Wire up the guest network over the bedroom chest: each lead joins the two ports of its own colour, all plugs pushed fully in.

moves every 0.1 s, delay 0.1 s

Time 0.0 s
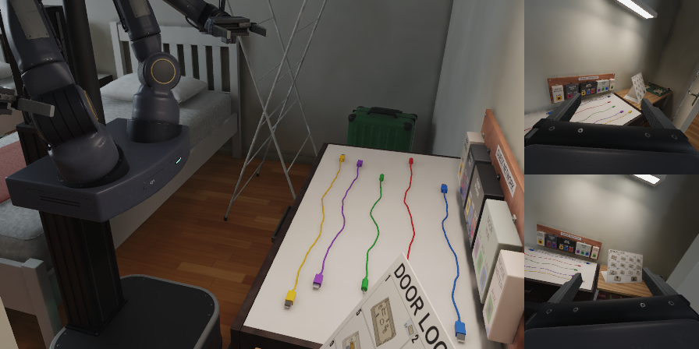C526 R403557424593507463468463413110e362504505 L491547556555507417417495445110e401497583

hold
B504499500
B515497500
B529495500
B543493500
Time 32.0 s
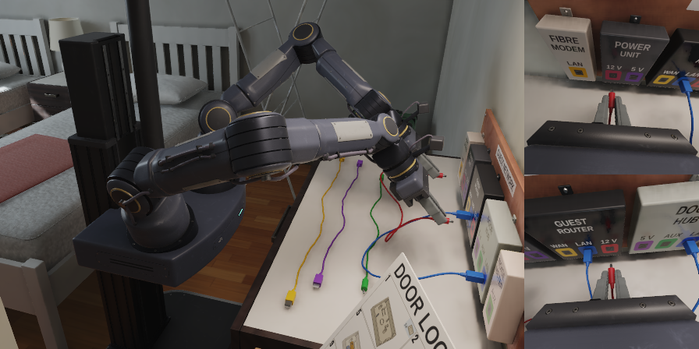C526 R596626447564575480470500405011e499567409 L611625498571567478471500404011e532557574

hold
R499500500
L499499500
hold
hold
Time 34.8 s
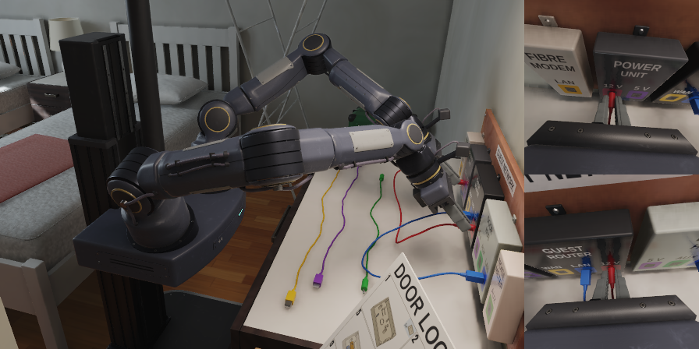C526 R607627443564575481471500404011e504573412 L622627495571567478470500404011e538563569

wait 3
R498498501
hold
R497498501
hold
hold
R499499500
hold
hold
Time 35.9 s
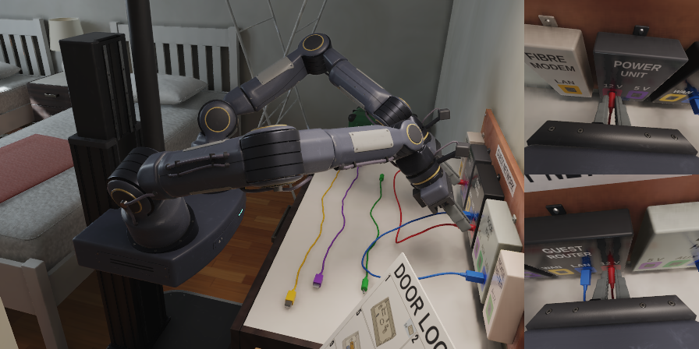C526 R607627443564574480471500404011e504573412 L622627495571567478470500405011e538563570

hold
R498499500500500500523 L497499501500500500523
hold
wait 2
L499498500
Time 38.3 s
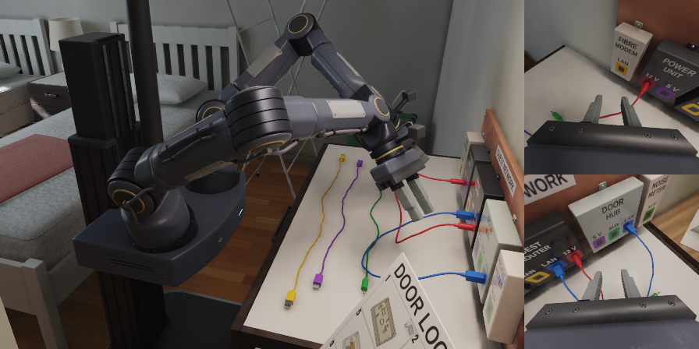C526 R581619438544573448424499435034e499559417 L603619513572567520527500404034e529549567

R474511488499519500500e504505500 L485511525500481501500
R475512487499519500500 L486513524500481501500
R475513487499519500500 L487515523500481500500e509509496
R476514487500518500500 L488515522501481500500e510511497
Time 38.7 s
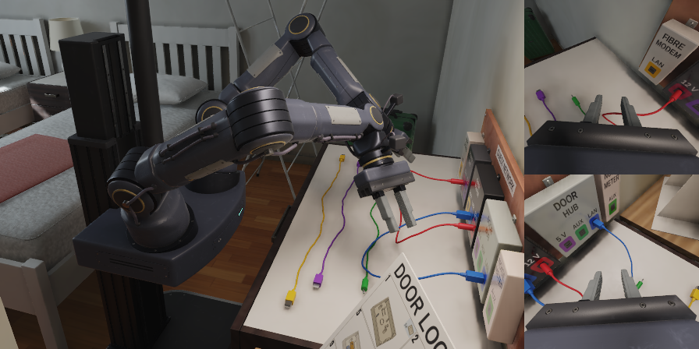C526 R570623433528572437409499459034e500560417 L597624524563567539552500415034e530550565

R477515487500518500500 L488515523501481500500
R477516487499519500500 L489516523500482500500
R478517488499519500500 L490518522500482500500
R480519489499519500500e506506503 L491519521500481500500
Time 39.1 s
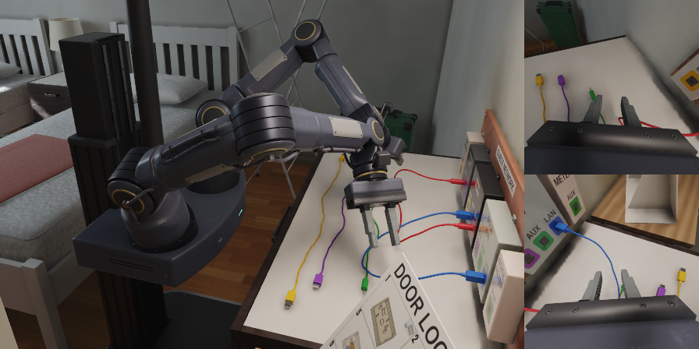C526 R560630428510572431401499485034e501562417 L593631534551567554573500432034e533554564

R483521490499519500500e506503508 L493520519500481500500
R486521493499519500500e508504511 L496520518500481500500
R490520496500518500500e510509510 L498519515500482500500
R494518498500515499500 L499516511500485500500
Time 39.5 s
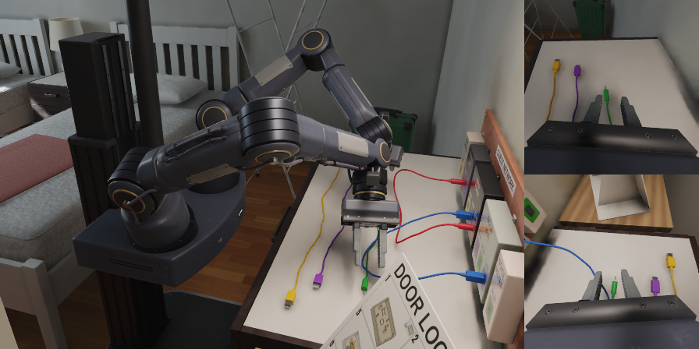C526 R553639423490571430401499513034e504564419 L590640542533567566589500455034e538560562

R497514499500510499500 L500512507500490500500
R498508499500505500500 L500507504500495500500
R499503500 L500502502500498500500
hold
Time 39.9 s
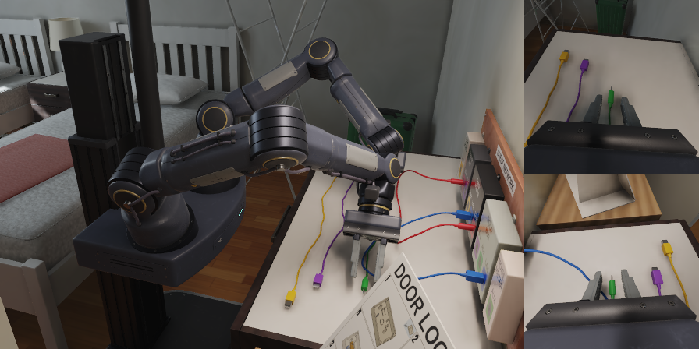C526 R551645423480571432404500529034e507568421 L590645546522567571596500470034e541565561

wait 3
L499499499
R500500499
hold
hold
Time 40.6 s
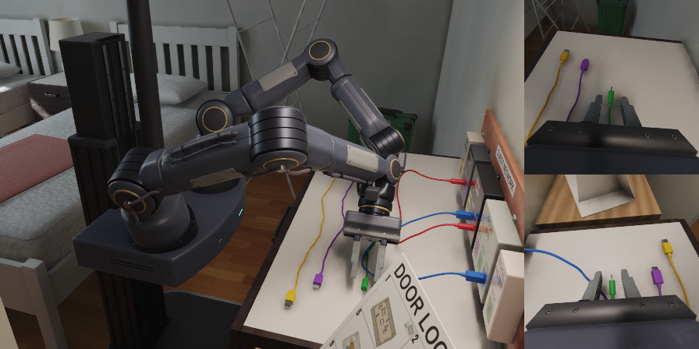C526 R552646423479571432404500529034e507569421 L590645546522567571596500471034e541565560

hold
R499499500500500500490
hold
hold
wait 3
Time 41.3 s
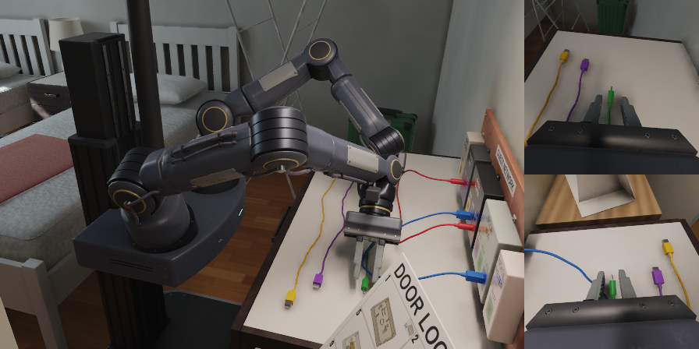C526 R552646423479571432404500529024e507569421 L590645546522567571596500471034e541565560

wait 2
R500502502 L500501501
R501506505 L500505505
R501510507 L501510508
R501512509 L501512508
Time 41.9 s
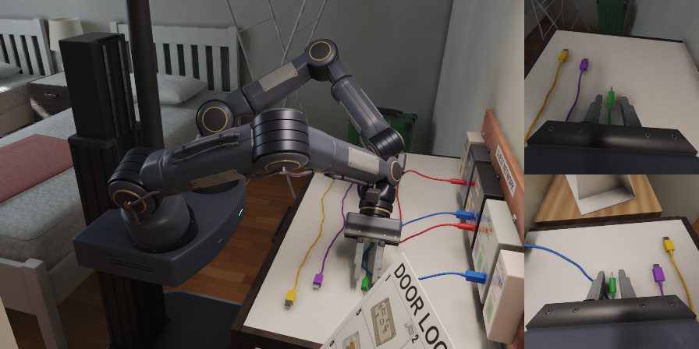C526 R552647424479571432404499529024e508570422 L591647547521567571596500471034e542566561

R501511508 L501511507
R501508506 L500509506
R501504503 L500505503
R500502501
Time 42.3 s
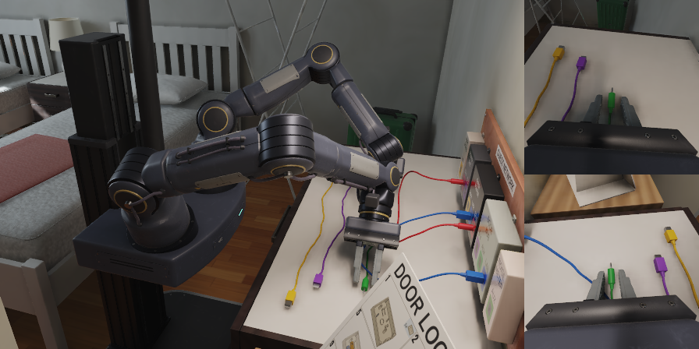C526 R553652427479571432404499529024e510573424 L591652550521567571596500471034e543568562

hold
hold
R499500500500500500476 L499500500500501500466
hold
hold
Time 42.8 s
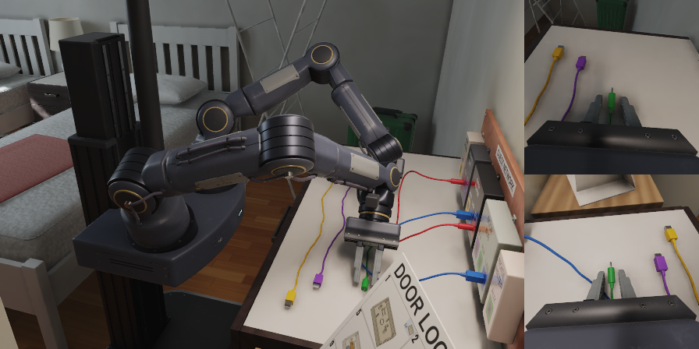C526 R553652427479570432404500529024e511574425 L591652550522567571595500470034e543568562

hold
hold
hold
hold
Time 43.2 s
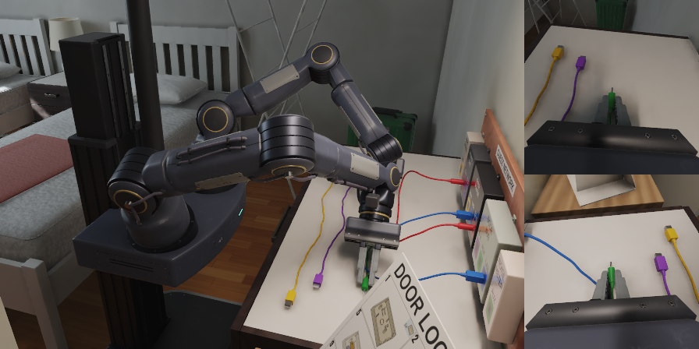C526 R553652427479570432404500529011e511573425 L591652550522567571595500470011e543568562

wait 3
R499498500500499500500 L499495499500501500500
R499495499500497500500 L500489498500503500500
R500490498500491500500 L501480493500508500500
R502486496500486500500 L502473488500514500500
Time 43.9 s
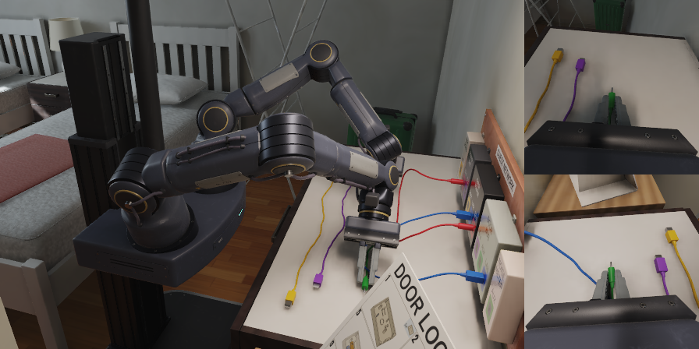C526 R553651427482570431403500525011e510573425 L592649549524567570594500467010e542567562

R503484495501483500500 L502470480500518500500
R504481493501481500500 L503468473500519500500
R504479492500480499500 L503469464500519499500e491485497
R505478492500480499500 L501471458500520500500
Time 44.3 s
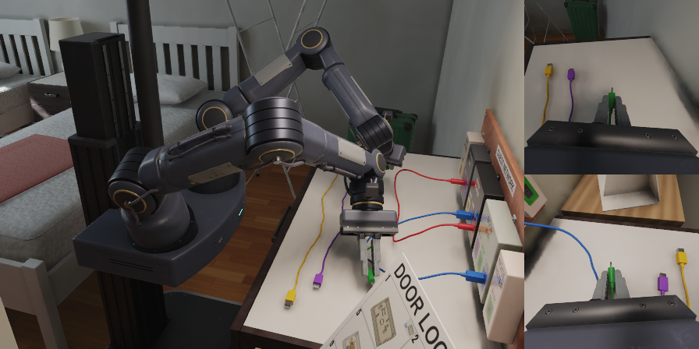C526 R555644425500571429400499500011e505565421 L593636540541567562583500444010e537558563

R505478490500481500500 L498474455500520500500
R505479489500481500500 L496476455500519500500
R506480489500481500500 L494479453500519500500
R506480488500481500500 L493481453500519500500
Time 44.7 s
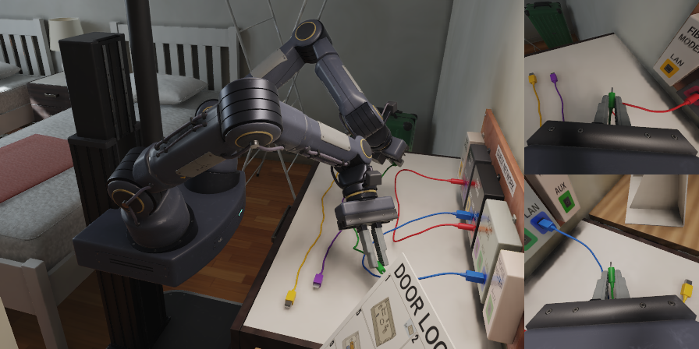C526 R558635420520571432404500471011e495556416 L592626520557567547563500423011e534553559

R507480486500481500500 L492483451499520500500
R507481486500481499500e472489482 L491485450499520500500e500499489
R507483486500481499500 L492488450500519499500e503502487
R507484484500480500500 L492490450500519499500e503503485
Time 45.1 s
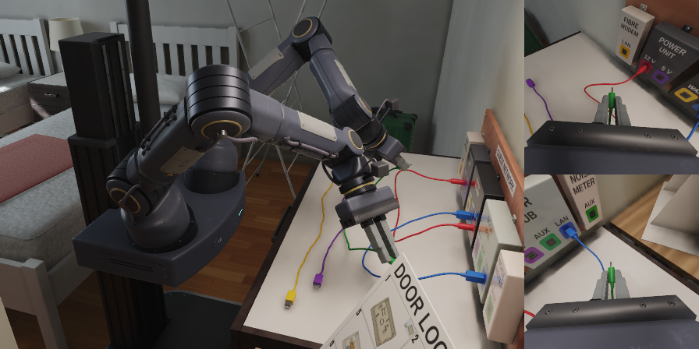C526 R561627415539571441416500445011e484550409 L589619499568567528538500408011e532550554

R507484484500481500500 L492491451500519500500
R507485483500481500500 L492492449500520500500
R507487482500481500500 L492494449499520500500
R508489482500480499500 L492496450499519500500
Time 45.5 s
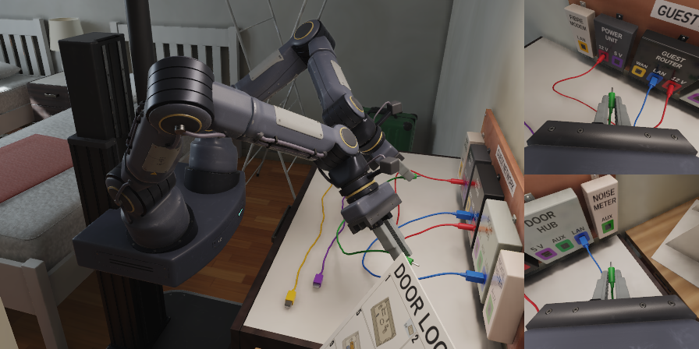C526 R564621407553571454435500424011e471546403 L586616478574567509511501401011e533551547

R508490481500480499500 L492497449500520500500
R508493480500481500500 L492499448500520500500
R509496480500483500500 L494500448499518500500e508515478
R510499480500485500500 L494501447499515500500
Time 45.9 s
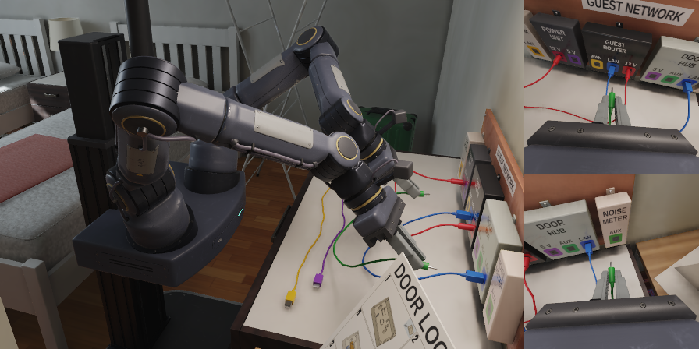C526 R568618399564571471459500409011e461545399 L583615455573567487482500402011e535554539

R511504481500490500500 L495503447500510500500
R511508483500495500500 L496505448
R511513487 L500510451499501499500
R511514490 L503513458
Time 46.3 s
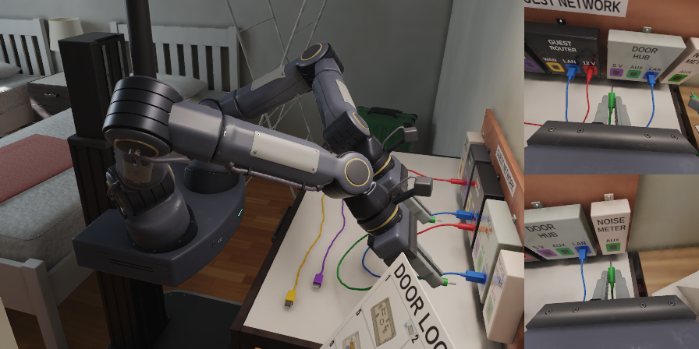C526 R573620391567571479470500404011e460550393 L582617432570568479471501404011e536562524

R509513495 L507516469
R507510497 L509516479
R505507499 L509515488
R504504500 L508511495
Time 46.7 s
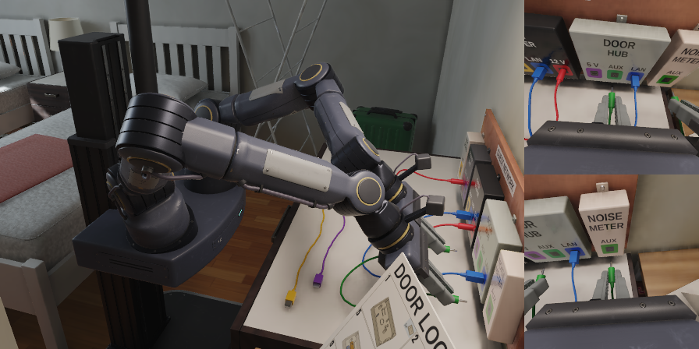C526 R577626388567571479470500404011e465555391 L585624419571567478471500404011e534571510

R502503501 L505506499500500500500
hold
L500499501
hold
hold
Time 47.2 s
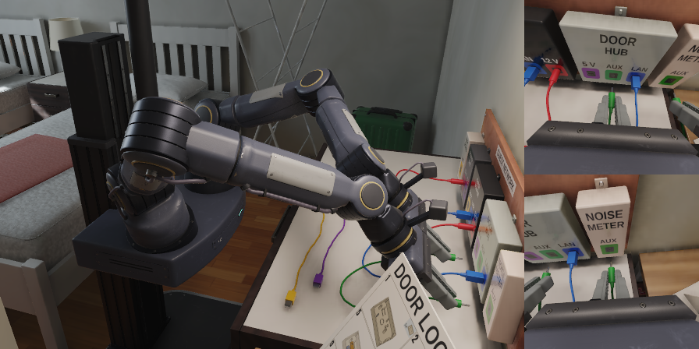C526 R578627388567571479470500405011e466556390 L587627418571567478471500404011e535574508

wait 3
R500498502 L499499503
hold
L500499502
hold
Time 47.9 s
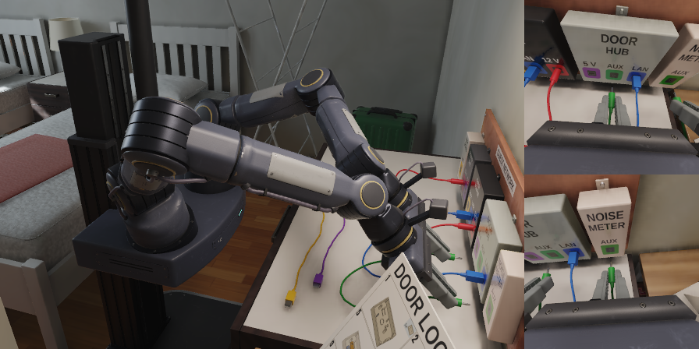C526 R578627388567571479470500405011e466556391 L587627419571567478471500404011e535574508

hold
R504499500 L504499499
R509499499 L510499498
R514500497 L513499496500501500500
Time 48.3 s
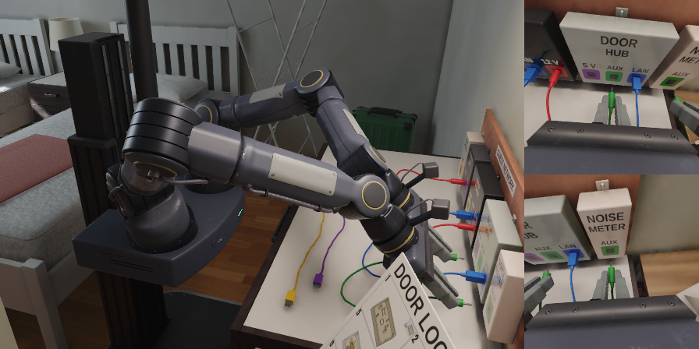C526 R579627388567571479470500404011e467556390 L589627418571567478471500404011e535574508

R515500497500499500500 L514499496
R513499497 L513498496
R511499497 L511499497
R510498497 L510498498
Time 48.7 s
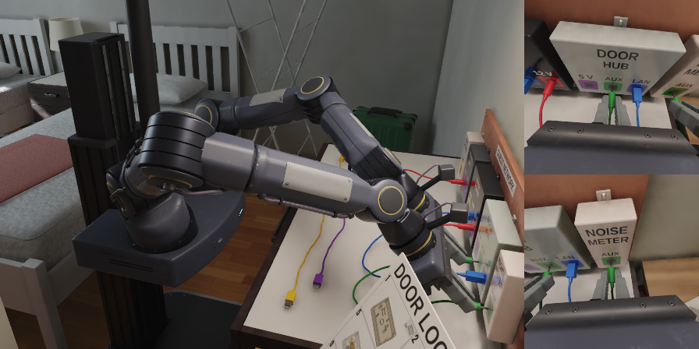C526 R585627386567571480471500404011e471560390 L595627416571567478470500405011e534577505

R510498498 L511498498
R510498498 L510498498
R509498498 L508498499
R508498499499500498500
